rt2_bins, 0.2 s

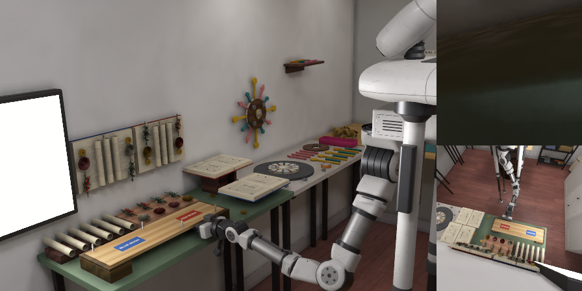R 884 160 17, 99 -6 -14, 6 100 0, 24. Base. Camera -254 1291 723, 64 -73 -25, -76 -65 -5

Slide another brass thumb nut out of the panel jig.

0 122 129 128 128 128 128 255 128 128 128
